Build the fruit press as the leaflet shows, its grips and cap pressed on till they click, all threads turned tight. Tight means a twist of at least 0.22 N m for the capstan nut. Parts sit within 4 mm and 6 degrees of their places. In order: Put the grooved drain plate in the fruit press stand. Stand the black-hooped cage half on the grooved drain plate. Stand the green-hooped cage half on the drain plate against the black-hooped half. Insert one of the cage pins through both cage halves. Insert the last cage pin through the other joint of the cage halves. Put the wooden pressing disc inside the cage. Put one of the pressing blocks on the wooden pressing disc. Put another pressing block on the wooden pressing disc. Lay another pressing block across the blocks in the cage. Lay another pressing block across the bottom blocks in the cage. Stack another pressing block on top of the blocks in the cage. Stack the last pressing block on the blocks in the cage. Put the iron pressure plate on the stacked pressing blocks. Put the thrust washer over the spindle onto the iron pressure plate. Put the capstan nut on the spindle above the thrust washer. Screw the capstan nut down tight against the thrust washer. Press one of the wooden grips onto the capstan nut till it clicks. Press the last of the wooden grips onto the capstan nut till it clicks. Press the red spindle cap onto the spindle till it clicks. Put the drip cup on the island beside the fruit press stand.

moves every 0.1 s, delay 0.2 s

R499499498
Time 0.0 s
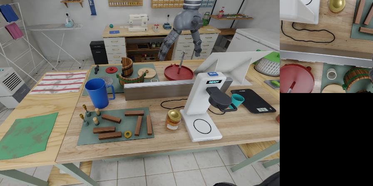C543 R546563382500600499401500485152t500408677i515590678m485590678e632461314 E491543

hold
R500498499
R501496499
R503495499501500500500
R504495500501501501500
R506494500501501501500e507500492
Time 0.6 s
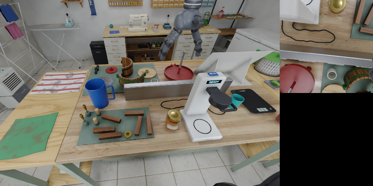C543 R546562383500600499401499485152t500408677i515590678m485590678e632461313 E491543

R508493500502501501500e507499490
R508491500502500501500e509499489
R510491500502500502500e511500488
R511490501502501502500e511501487
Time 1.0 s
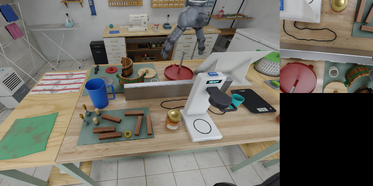C543 R550559383498600501401498486152t500408677i515590678m485590678e635461309 E491543

R513489501503501502500e512501485
R515489501503501502500e513501484
R515488500503501502500e514501483
R516487500503501502500e515503481
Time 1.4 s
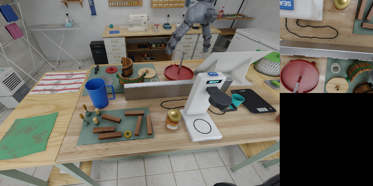C543 R556555385494600505401495487152t500408677i515590678m485590678e640460302 E491543

R517486500503501503500e516503480
R519487500503501503500e517504478
R519487499504501503500e517504478
R519487499504501503500e518506477
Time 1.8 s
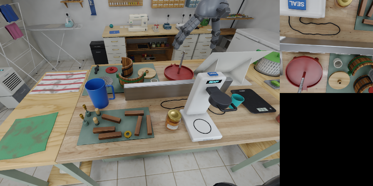C543 R564550385490599509401491488152t500408677i515590678m485590678e646461294 E491543

R519486499504501504500e518507477
R520487498504500504500e518508476
R520487498504500504500e519510476
R521487498504500504500e519511476
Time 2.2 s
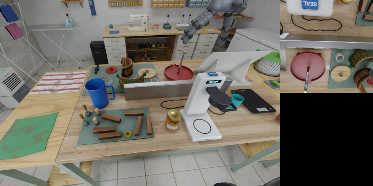C543 R573545386483597516402485488152t500408677i515590678m485590678e653463283 E491543

R520487497504501504500e519512476
R520488497505500505500e520514475
R519489497505500505500e520515476
R520490497505500505500e519517477
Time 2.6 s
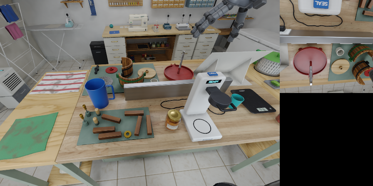C543 R581540386477595521403479487152t500408677i515590678m485590678e661467273 E491543

R518490497505499505500e518517478
R517491496505499505500e518519479
R516492496505499505500e517520480
R515493497505499505500e517521481
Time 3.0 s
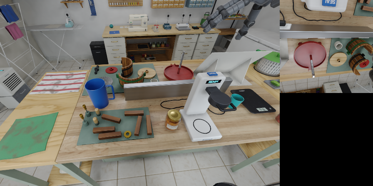C543 R590537385469591528405473485152t500408677i515590678m485590678e668474263 E491543

R515493497505499505500e516521483
R514494497505499505500e516523484
R512495497505498505500e515524485
R511495498505498505500e514523487
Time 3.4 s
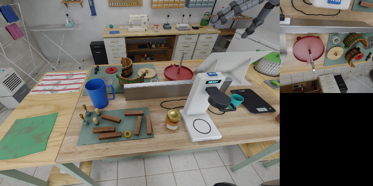C543 R596534385461586533408466481152t500408677i515590678m485590678e675483255 E491543

R510495498505498505500e513523488
R508496498505498504500e513524490
R507496498505498504500e512524491
R506496499504498504500e511522493
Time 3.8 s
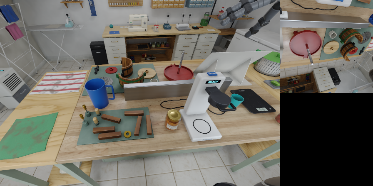C543 R601533384454580538411461475152t500408677i515590678m485590678e680491250 E491543

R505497499504498504500e511523493
R504497500504498504500e510522494
R503497500504498504500e510522493
R502497500504498504500
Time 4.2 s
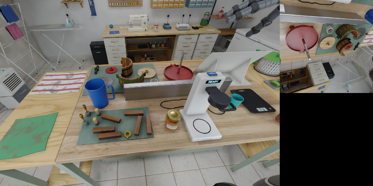C543 R604532385448575541415457470152t500408677i515590678m485590678e684500247 E491543

R502497500504498503500
R501497500504498503500e507519497
R500498500504498503500
R499498500503498503500
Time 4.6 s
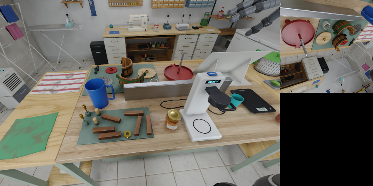C543 R605531385443569544418455465152t500408677i515590678m485590678e687507246 E491543

R499497500503498502500
R499498500503498502500
R499497500503498502500e503510498
hold
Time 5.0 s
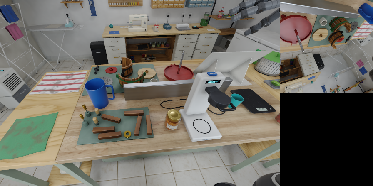C543 R605531386439565545421453460152t500408677i515590678m485590678e689513246 E491543

R498497500502499501500
R498498500502499501500
R499498500501499501500
hold
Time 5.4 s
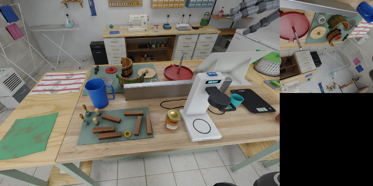C543 R605531386437563546423453458152t500408677i515590678m485590678e690516245 E491543

R498498499
R498498498501500500500
hold
hold
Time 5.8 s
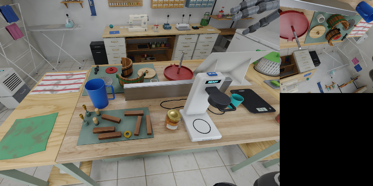C543 R605531386436562545423453457152t500408677i515590678m485590678e690517245 E491543

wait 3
R498498499
R497497498
hold
R498497498
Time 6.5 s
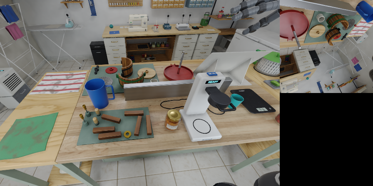C543 R605531386436562546423453457152t500408677i515590678m485590678e690517245 E491543

hold
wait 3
R499499499
R499501500499500501500
R499503501499501501500
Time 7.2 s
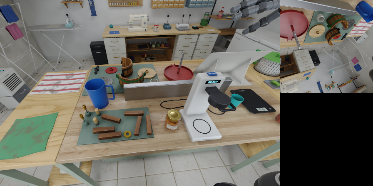C543 R605530386436562546423453457152t500408677i515590678m485590678e690517245 E491543

R500505501499501501500e503512503
R500506502499501502500e504515503
R499507503499502502500e504516504
R499508504499502502500e503515505
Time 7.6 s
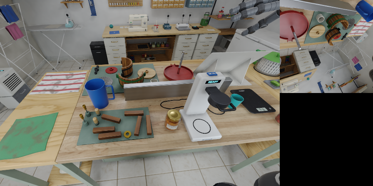C543 R605532387436561545424451458152t500408677i515590678m485590678e691520247 E491543

R498510504498502502500e504516505
R497512505498502502500e504518507
R496513506498502503500e503519509
R495514507498502503500e503520509
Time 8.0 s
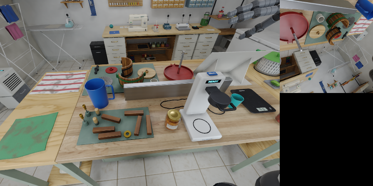C543 R605537389435560546424447462152t500408677i515590678m485590678e692527250 E491543

R494515507497502503500e502518511
R492516508497502502500e503520512
R490516509497502502500e502520514
R487517510497502503500e500520516
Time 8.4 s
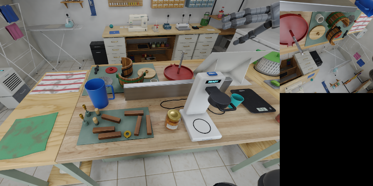C543 R604544393433559546426442466152t500408677i515590678m485590678e693536256 E491543

R486518510497502502500e500517515
R483518510497501502500e499517518
R480518511497501502500e498518521
R478517511496501502500
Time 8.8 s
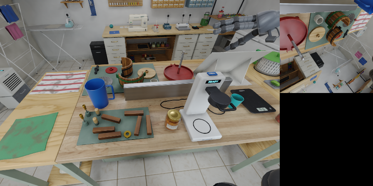C543 R599552397432559545427438471152t500408677i515590678m485590678e693545264 E491543

R476517511496500501500
R474516511497500500500
R472516511497500500500e494514526
R470514510496500500500e493509526
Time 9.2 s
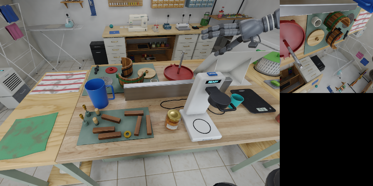C543 R589560403431559542429435474152t500408677i515590678m485590678e691553277 E491543

R469512509497500499500e492508528
R466512509497499498500e489509533
R465512509497499498500e489506532
R466510508498499498500e489503530
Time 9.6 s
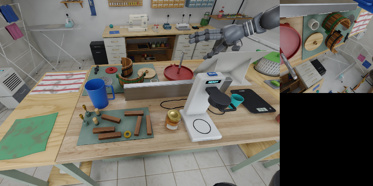C543 R577567407431562538428434478152t500408677i515590678m485590678e686558290 E491543

R465509507498499497500e487502530
R465507506498499496500e486497531
R465506505498499496500e485497531
R466504505499499496500e485495528
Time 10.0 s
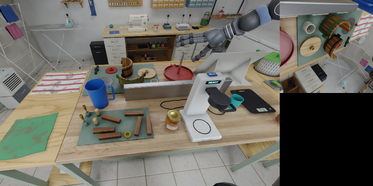C543 R561573412433566534426436479152t500408677i515590678m485590678e681558304 E491543

R468505504499499495500e484494528
R469504503500499494500e484491527
R470503502500499494500e484490526
R472501502500499495500e486490523
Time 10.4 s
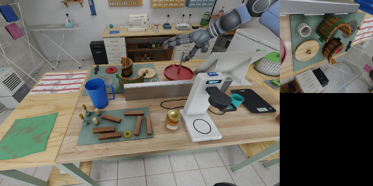C543 R550576414437570532423440479152t500408677i515590678m485590678e673555317 E491543

R474500501500499495500e486488521
R476501501501499494500e485487520
R477500500501499494500e485487519
R479500501501500494500e486486517
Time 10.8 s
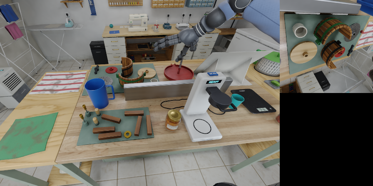C543 R539577415442575531419446478152t500408677i515590678m485590678e666549327 E491543

R481499500502500494500e486485515
R482498500502500495500e486487514
R485498500501500495500e487489513
R487498500501500496500e489489510
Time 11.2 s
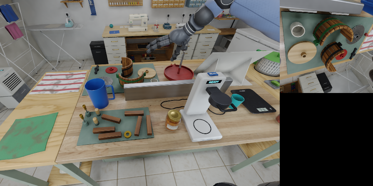C543 R531578416448579533414454476152t500408677i515590678m485590678e660542335 E491543

R488498499502500496500e491491508
R489497499502500496500e492490507
R491498499501500496500e494492506
R493497500501500497500e494494505
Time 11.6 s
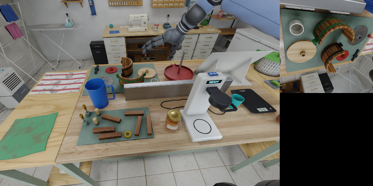C543 R525577416453582534412460475152t500408677i515590678m485590678e655537339 E491543

R494499499501500498500e496496503
R496498499501500498500
R497497499
hold
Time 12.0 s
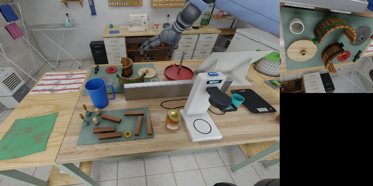C543 R523578417457583535410464475152t500408677i515590678m485590678e652534341 E491543

R498499498
hold
hold
Rt500503500i500496500m500496500
Rt500499498i500493501m500493501
